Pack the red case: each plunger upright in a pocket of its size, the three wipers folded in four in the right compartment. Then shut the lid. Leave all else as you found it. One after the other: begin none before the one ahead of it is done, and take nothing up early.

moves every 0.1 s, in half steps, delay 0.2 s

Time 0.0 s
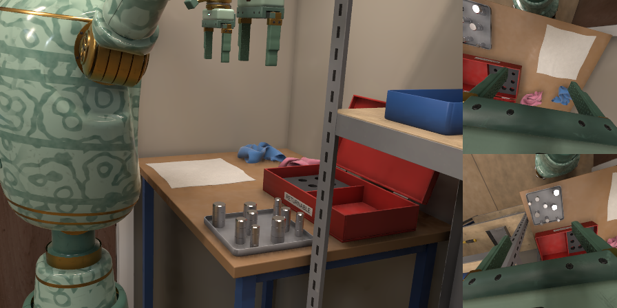C514 R514518498500600501460499592110e486460431 L491524590500600500460501592110e442479641

hold
B501499495
B503496484
R501500498 L501500498 B506492469
B508488454
B510485442
B511483434
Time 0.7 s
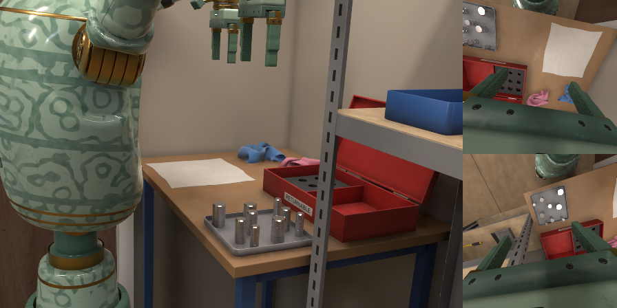C514 R514518493500600501465500594110e483460426 L496524585501600499465501594110e450479639

B512483432
B512483431
B511483435
B510485444
B508489456
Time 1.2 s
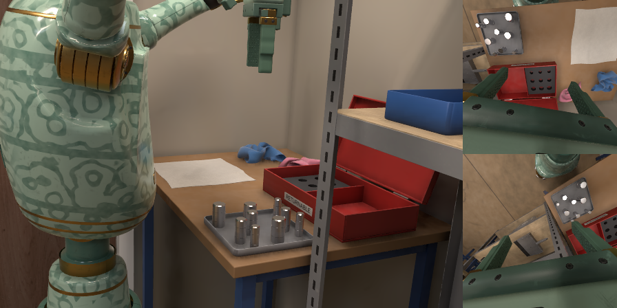C514 R512518460500600501491499600110e467460406 L519524554500600500491500600110e485479620

B505493470
L498498506 B502497487
hold
hold
hold
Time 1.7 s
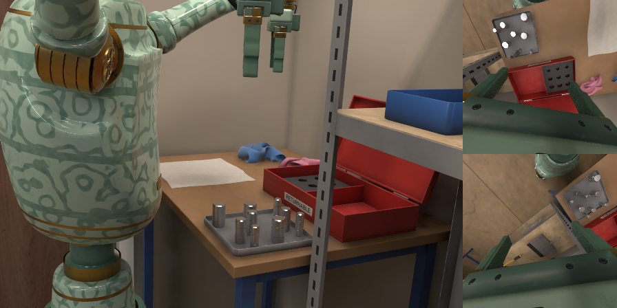C514 R508518446501600501503499600110e455460396 L527524538500600500502500600110e503479606

hold
hold
hold
L492514494500506500460
L483532489500512500460
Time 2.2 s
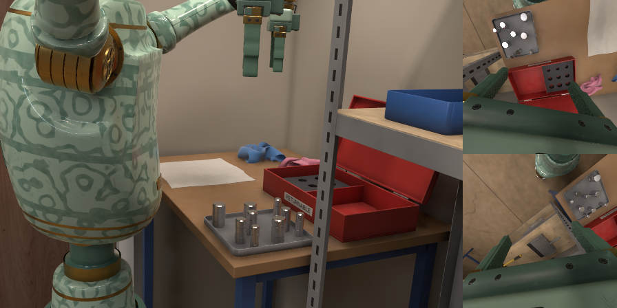C514 R508518446501600501502499600110e455460396 L527524539500600500502500600110e503479606

L475550481500518500460
L469562476500522500467
L465570474500524500500
L465568474500524500500
L464568472500526500500
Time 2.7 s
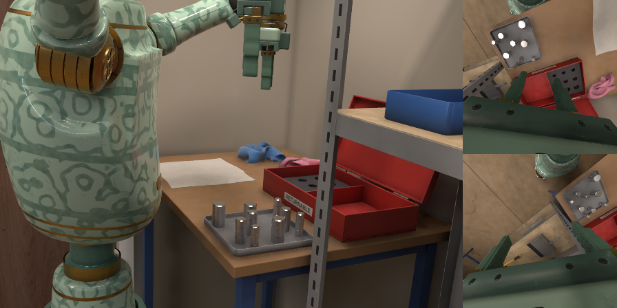C514 R508518446501600501502499600110e455460396 L521536534500600500517500599048e506484605

L464570472499526502500
L465568474497524501500
L465570474498524499500
L465570474500524500500
L465568474500524500500
